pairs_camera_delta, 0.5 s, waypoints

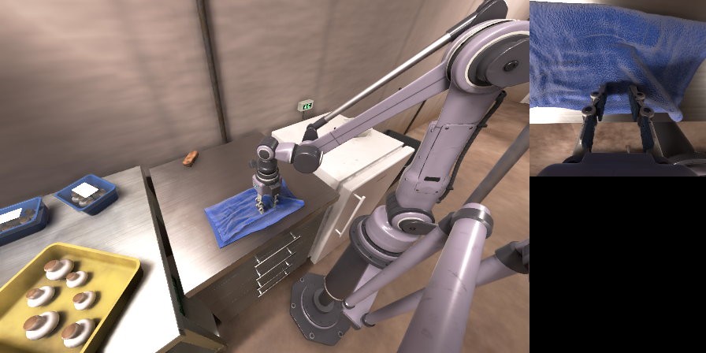R 8 101 609, 0 73 69, 85 -36 38, 35. Camera 521, 0 -73 -69

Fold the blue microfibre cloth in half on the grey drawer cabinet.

position x=+0 y=+0 z=+0 grip=-20
